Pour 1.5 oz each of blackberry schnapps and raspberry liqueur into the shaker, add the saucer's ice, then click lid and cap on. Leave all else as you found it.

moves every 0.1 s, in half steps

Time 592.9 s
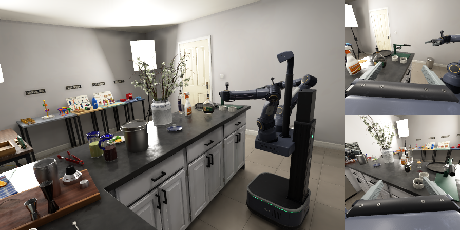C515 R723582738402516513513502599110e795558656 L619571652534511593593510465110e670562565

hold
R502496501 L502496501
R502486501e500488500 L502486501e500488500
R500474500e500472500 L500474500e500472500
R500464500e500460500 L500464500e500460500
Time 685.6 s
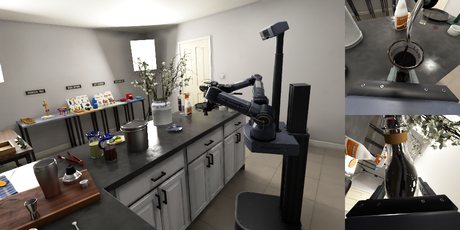C515 R579555709425488565470419450078e697550692 L570612673479562576597500526023e567554554

R502500501496502503500
R503508506489502503500
R506522514481500506500
R511534522476500507500e511542517
R512544524469500511500
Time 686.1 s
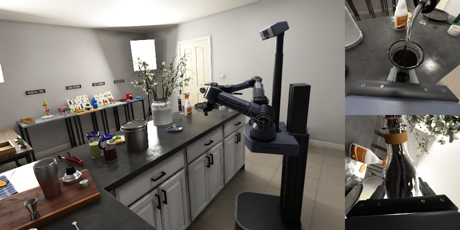C515 R581563713426496567473410465078e698555695 L570612673479562576597500526023e567554554

R508550523467500512500
R508556520467500512500
R508558515464500513500
R508558511464500513500
R505560507464500513500e509562514
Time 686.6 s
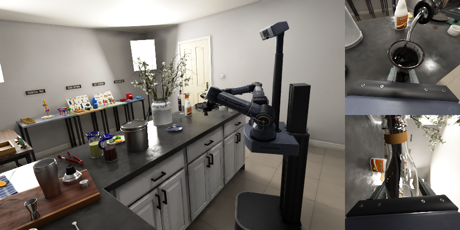C515 R582580719426511566483402498078e701568699 L570612673479562576597500526023e567554554

R504560502466500513500e507566513
R504558497466500513500e502560508
R502552492468500510500e503552506
R500546491472500510500
R500530491482500509500
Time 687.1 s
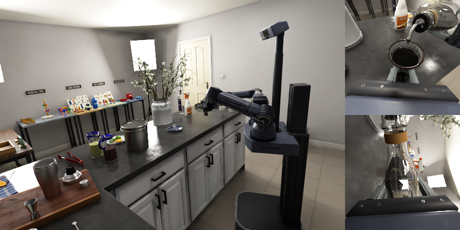C515 R582596719424524561493404528078e703584701 L570612673479561576597500526023e567554554

R501516494491500504500
R501502494495498502500
hold
hold
R504494497
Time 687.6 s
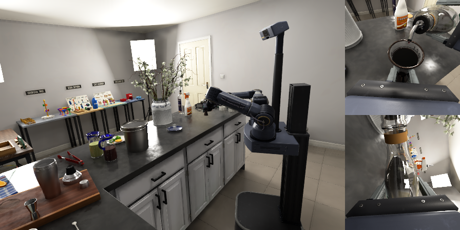C515 R582598718424526559493405532078e703586701 L570612673479561576597500526023e567554554

hold
hold
R501494498498500504500
R502498501495500504500
R504504505487502507500
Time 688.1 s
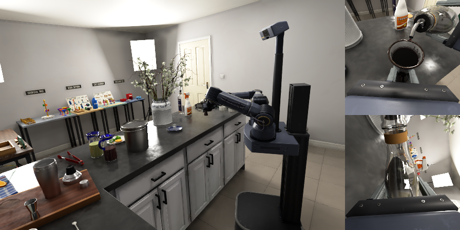C515 R582599719423526559494406535078e703587701 L570612673479562576597500526023e567554554

R506510506479500509500
R505514503472500510500 L498496487500498500500
R504516500469500511500e509524496 L490494476500494500500
R503516499467500512500 L476490456500490500500
R504516502467500512500 L466488437500486500500
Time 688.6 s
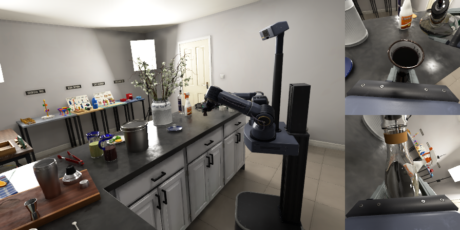C515 R583605721421536549503421561078e707591699 L566610667475562575595500531023e566553550

R503514506467502514500 L459484424500484500500
R507512513467502514500 L457484418500482500500
R511510526468504513500e513510493 L457486418500482500500e499482434
R513508539467506514500e513508493 L455484417500482500500
R515504553467508514500e512502495 L453484418500482500500
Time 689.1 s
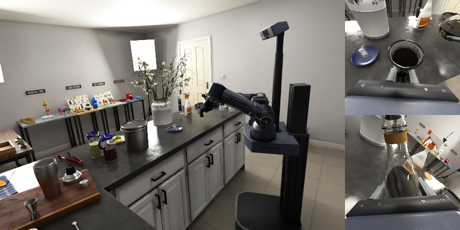C515 R584610728417540539514446583078e710594698 L553607645463562570588500547023e566546532

R521500572469510515500e509496496 L455484417500482500500
R524496583469512515500e501498498 L456484416500480500500
R525496586469514515500e495506502 L455484415500480500500
R522498582471514516500e486516506 L455488417500482500500
R524498587471514516500e480528508 L454486417500482500500
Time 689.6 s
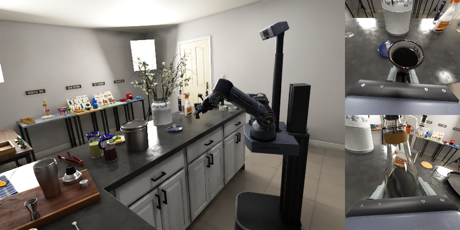C515 R589611749416540537528473592078e711595697 L542604625453562563580500560023e571540514

R524496587471514516500e472530510 L454482417500482500500
R524502583469514515500e465538511 L456484416500482500500
R518526564477510513500e469544506 L455484415500480500500
R510556537487506507500e478548499 L455484415500480500500
R506556514494504503500 L456486416500482500500
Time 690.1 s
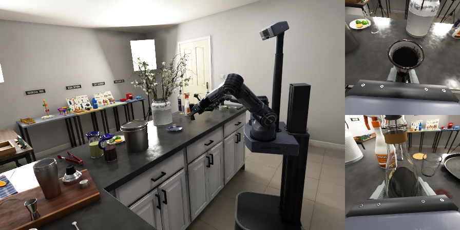C515 R594621770416540536539500592078e704606699 L528599600441562552566500575023e581533501

R503534499 L456486416499482502500
R503516495 L456484416499482502500
R503508495 L456484413500480500500
L457486418500482500500e528490477
R499498497500500500531 L462486423500482500500e525494479
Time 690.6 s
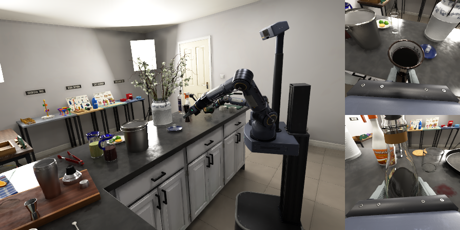C515 R594626770416540536539500592078e703611698 L515596578433562541553500585023e591528493

L472488442500486500500
L480492460500492500500
L491496479
L498498492
hold
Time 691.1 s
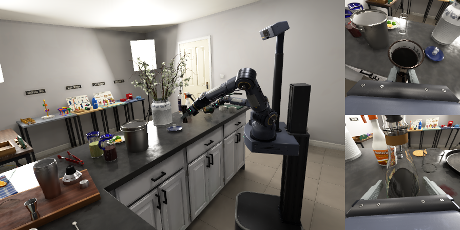C515 R594625770416540536539500592109e703611698 L512595571431562538548500588023e594527491

hold
R502498496 L502498496502498501500
hold
L501498498500500500500
hold
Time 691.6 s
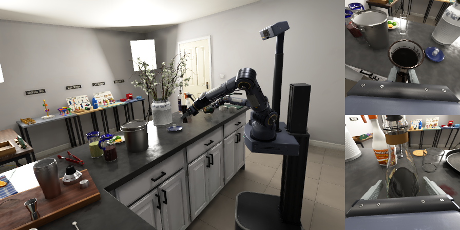C515 R594625770416540536539501592109e703611698 L511595571431562538548500588023e594527491

hold
hold
hold
hold
hold
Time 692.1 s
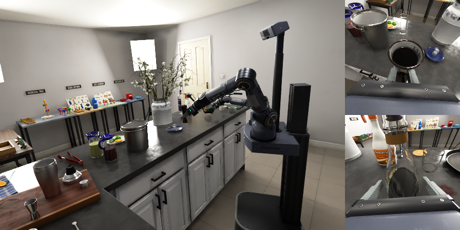C515 R594625770416540536539501592109e703611698 L511595572431562538548500588023e594527491

hold
hold
R512492495
R524486488
R544474481500498500500 L504496497
